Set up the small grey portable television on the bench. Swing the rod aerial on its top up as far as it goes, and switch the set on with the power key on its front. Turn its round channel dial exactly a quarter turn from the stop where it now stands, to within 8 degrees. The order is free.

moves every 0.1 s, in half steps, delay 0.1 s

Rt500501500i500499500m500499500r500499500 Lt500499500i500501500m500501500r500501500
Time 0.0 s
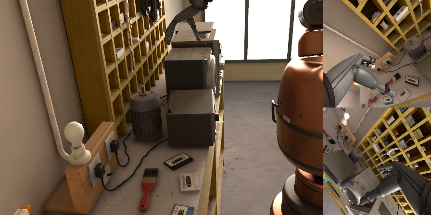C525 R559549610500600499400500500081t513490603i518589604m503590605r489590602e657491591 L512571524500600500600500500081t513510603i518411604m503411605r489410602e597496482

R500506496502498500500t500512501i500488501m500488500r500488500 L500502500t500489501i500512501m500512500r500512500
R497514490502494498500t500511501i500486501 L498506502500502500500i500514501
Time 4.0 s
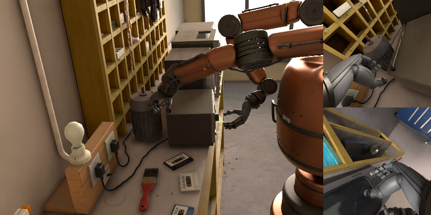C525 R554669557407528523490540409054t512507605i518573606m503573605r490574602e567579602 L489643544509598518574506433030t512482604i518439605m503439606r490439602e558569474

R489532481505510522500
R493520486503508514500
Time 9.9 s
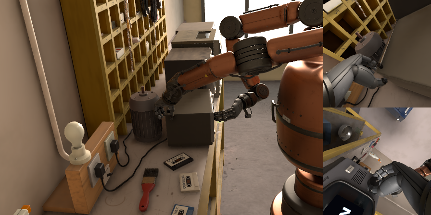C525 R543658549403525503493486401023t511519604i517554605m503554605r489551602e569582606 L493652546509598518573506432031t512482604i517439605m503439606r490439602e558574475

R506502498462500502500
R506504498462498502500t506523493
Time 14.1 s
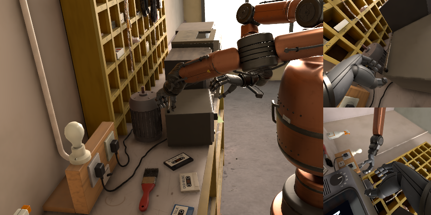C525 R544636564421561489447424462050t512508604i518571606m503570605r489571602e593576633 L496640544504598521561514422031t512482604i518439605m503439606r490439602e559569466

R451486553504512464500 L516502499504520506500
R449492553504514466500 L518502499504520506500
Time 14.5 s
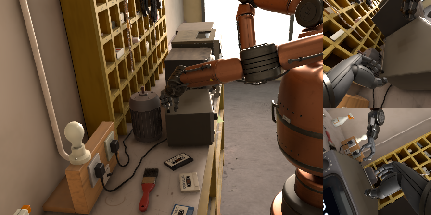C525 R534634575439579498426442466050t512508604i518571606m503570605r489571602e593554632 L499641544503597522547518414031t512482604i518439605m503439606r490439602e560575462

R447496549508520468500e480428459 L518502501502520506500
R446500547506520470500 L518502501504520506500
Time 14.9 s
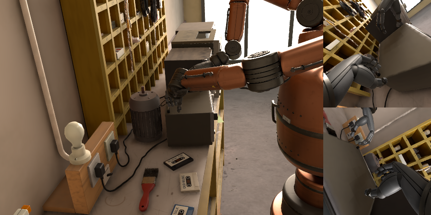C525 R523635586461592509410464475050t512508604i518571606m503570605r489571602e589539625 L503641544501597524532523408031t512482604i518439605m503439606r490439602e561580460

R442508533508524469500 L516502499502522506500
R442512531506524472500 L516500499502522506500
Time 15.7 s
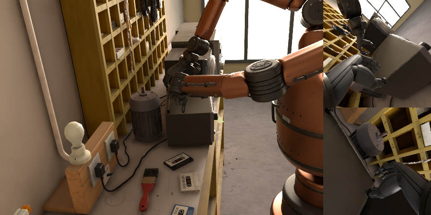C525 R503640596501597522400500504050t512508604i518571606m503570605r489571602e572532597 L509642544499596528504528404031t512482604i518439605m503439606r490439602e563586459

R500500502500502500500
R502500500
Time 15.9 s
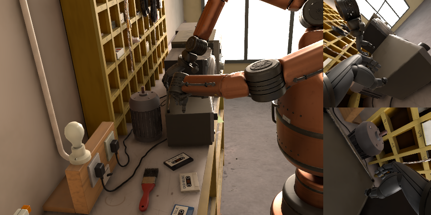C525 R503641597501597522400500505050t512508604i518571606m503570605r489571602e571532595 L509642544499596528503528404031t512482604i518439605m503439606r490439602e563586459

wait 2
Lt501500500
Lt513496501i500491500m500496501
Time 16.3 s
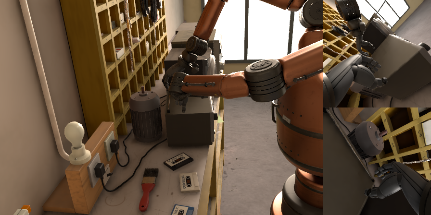C525 R503641597501597522400500505050t512508604i518571606m503570605r489571602e571532595 L509642544499596528504528404031t512482604i518439605m503439606r490439602e563586459

Lt534478494i502472497m500478503r499490501
Lt543461481i503455488m500457498r498475500
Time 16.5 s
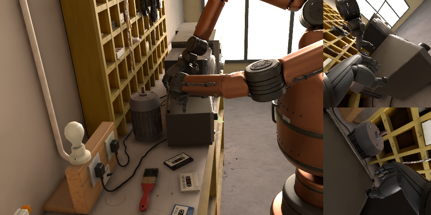C525 R503641597501597522400500505050t512508604i518571606m503570605r489571602e571532595 L509642544499596528504528404032t518481605i518435606m503437606r490439602e563586459

Lt533447467i504452478m500446487r497450488
Lt504446461i503469482m500458482r497451481
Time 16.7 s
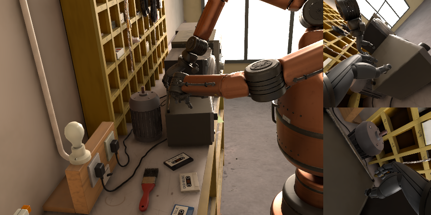C525 R503641597501597522400500505050t512508604i518571606m503570605r489571602e571532595 L509642544499596528504528404038t551458596i520406601m503409608r488423604e563586459

Li502485488m500476485r498465480
Lt486481487i501493493m500490491
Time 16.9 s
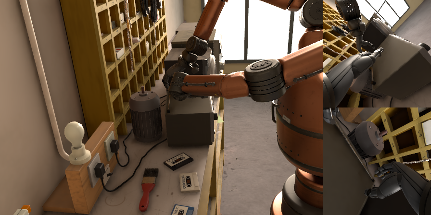C525 R503641597501597522400500505050t512508604i518571606m503570605r489571602e571532595 L509642544499596528504528404028t558424570i522385587m503381595r486388591e563586459

Lm500492492r499495494
Lt497499500i500497497
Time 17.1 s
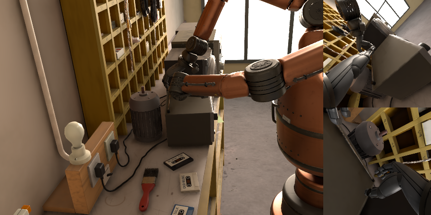C525 R503641597501597522400500505050t512508604i518571606m503570605r489571602e571532595 L509642544499596528504528404022t549414563i522382584m503376591r486380584e563586459

Rt500498500i499503500m500496499r500499500 Li500498498
Rt500493500i498509500m500484491r500487496 Lt499499499i500499499r500499499
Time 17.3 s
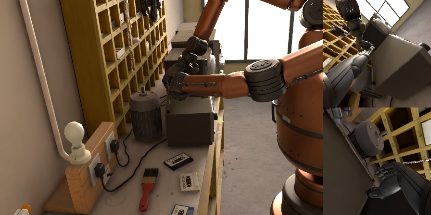C525 R503641597501597522400500505050t512508604i518571606m503570605r489571602e571532595 L509642544499596528504528404025t547413563i523380582m503372586r485379582e563586459

Rt500486500i496514499m501469473r501471484
Rt500484499i496515498m502471466r502464463
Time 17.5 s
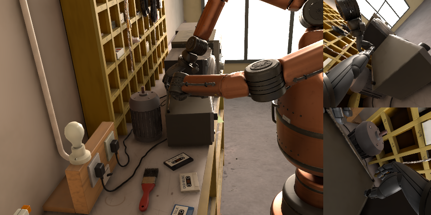C525 R503641597501597522400500505051t512504605i516576606m503560601r489564600e571532595 L509642544499596528504528404025t547413563i523380581m503371586r485379582e563586459

Rt500488498m502483467r502476459
Rr502490470
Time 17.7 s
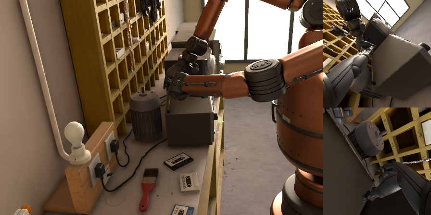C525 R503641597501597522400500505057t512493604i514587605m505539577r491537578e571532595 L509642544499596528504528404025t547412562i523380581m503371586r485378581e563586459

Lt501500500
Rm500500497r500500496
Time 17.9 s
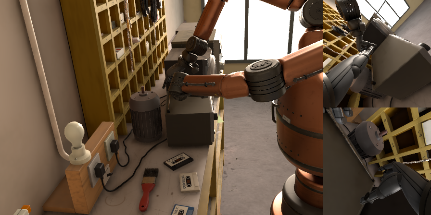C525 R503641597501597522400500505060t512490603i513589604m505537564r492534558e571532595 L509642544499596528504528404024t547412562i523380581m503371586r485378581e563586459

Rr500500498
Lt498500501
Lt497499501
R500500500t501507500i500492500 L500502502
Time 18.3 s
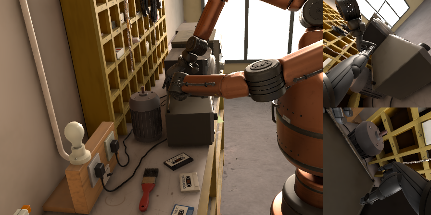C525 R503641597501597522400500505061t512490603i513589604m505537563r492534556e571532595 L509642544499596528504528404025t547413562i523380581m503371586r485378581e563586459

R498502502t501514496i500489497 L500506508t501500500
R494506504t501517489i500488493 L501512520t501500500
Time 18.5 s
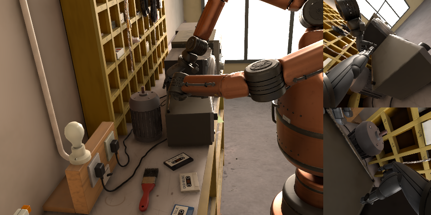C525 R503641597501597522400500505055t513493603i513584605m505537563r492534556e571532595 L509642545499596528504528404024t545412563i523380581m503371586r485378581e563586459

R492508506t500514488i500487487 L502520530
R488510507500502500500t500512491i500489490 L502526538t501500500
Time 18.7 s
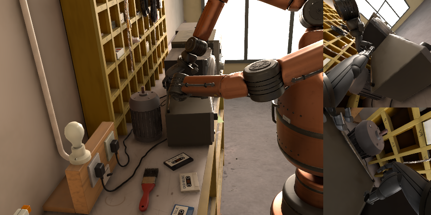C525 R502642597501597522400500505038t513505597i513576600m505537563r492534556e570533595 L509644547499596528504528404025t547413563i523380581m503371586r485378581e562587461

R486512509t501511496i501490494 L500526542
R486512507t501509498i501490498 L500528542
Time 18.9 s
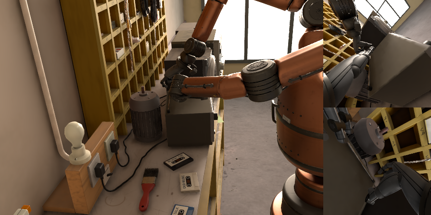C525 R500643598502597522400500506028t513511592i513568592m505537563r492534556e569534595 L509647551499596528504528404025t547413563i523380581m503371586r485378581e562589465

R490514507i502488500 L500528542t498499500
R492512506t501508500i501493500 L502528540t497499500
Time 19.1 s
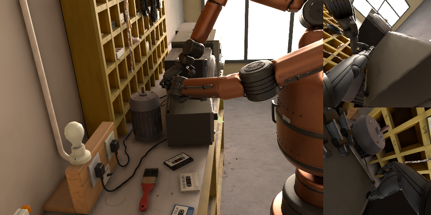C525 R499644599502597522400500506020t514517591i514562592m505537563r492534556e568536594 L509650556499596528503528404025t548413563i523380581m503371586r485378581e562591470

R496514504t500505498i500497498m500500499r500500499 L502528536
R498512502t500501500i500496500m500499500r499500500 L501526526
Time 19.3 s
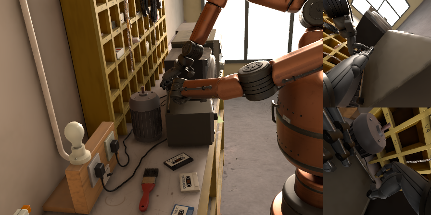C525 R498646599502597522400500506014t514520591i515557592m505537563r492534556e568538594 L509653560499596528504528404024t546412563i523380581m503371586r485378581e562592474

R500512500t500502499i500497499r499500500 L501522516t501500500
R500510500t500504498i501491497m500500498r500500499 L500518508
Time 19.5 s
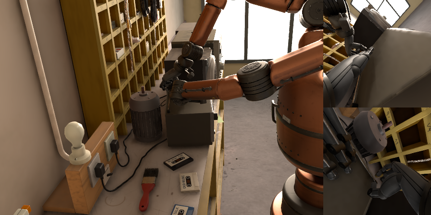C525 R498648600502597522400500506011t514522590i515555591m505536562r491534555e567540595 L509656563499596528503528404024t545412563i523380581m503371586r485378581e563595480

R500510500t500501500i500499500m500501500r501500500 L500514504
R500510500t500501500i500498500m500501500 L500510502t501500500
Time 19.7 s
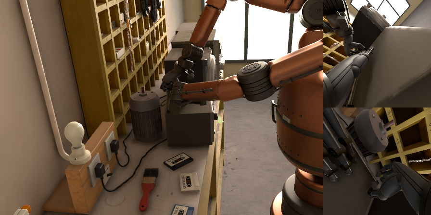C525 R498649600502597522400500506007t514524589i515551590m505536561r491534555e567540595 L509658563499596528504528404025t546412563i523380581m503371586r485378581e563595481

R500510500500502500500t501508498i501494498m500500499r500500499 L500506500
R500508500t500502500i500498500m500499500r500500501 L500504500
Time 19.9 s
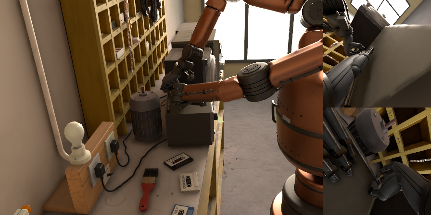C525 R498650600502597522400500506008t514524590i515552591m505537562r492534555e567541595 L509659564499596528504528404025t547413563i523380581m503371585r485378581e563596482

R502506498t501507498i501494498m500500498r500500498 Lt498499500m500501501
R502504500t500497502i499506503m500500501r500500501 Lt497499500
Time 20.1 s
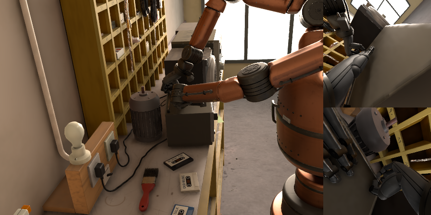C525 R498651600502597522400500507001t515528589i516548590m505536561r492534555e566542595 L509659564499596528504528404026t547413562i523379581m504370584r485378581e563596482

Ri499505502
Ri499507503 Lt499500500m500501502
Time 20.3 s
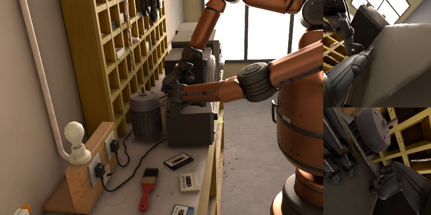C525 R498651599502597522400500507001t515529589i516549590m505537561r492534554e566542595 L509659564499596528504528404025t545412563i523379581m504370584r485378581e563596482

R500502500i499506502m500500501 Lt502501500m500502502
Rt500498501i499505502 Lm500502503
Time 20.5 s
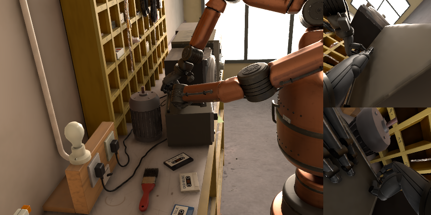C525 R498651599502597522400500507005t515527590i515552591m505537562r492534555e566542595 L509659564499596528504528404025t545412563i523379581m503370584r485378581e563597482

R498504502t500505501i500497502 Lm500502502
R494504506i500496501 Lm500502503
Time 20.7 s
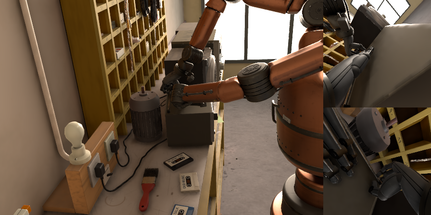C525 R498651599502597522400500507006t514526590i515553591m505537562r492534555e566542595 L509659564499596528504528404026t546413562i523379581m503370585r485378581e563597482

R492504508 Lm500502502
Rt500503500i500496501
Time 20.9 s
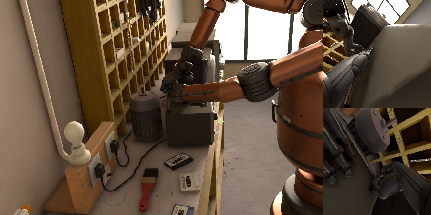C525 R497651600502597522400500507000t514530590i515549591m506537562r492534555e566543595 L509659563499596528504528404026t547413562i523379581m503370585r485378581e563597482

Rt500498500i500496501 Lm501505505
Ri501496501 Lm501502502
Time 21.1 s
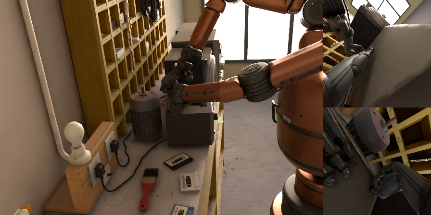C525 R497650600502597522400500507000t515530591i515548591m506537562r492534555e566543594 L509659563499596528504528404025t547413562i523379581m503371586r485378581e563597482

Ri501495500 Lm501501501
Rt500504498i500498498
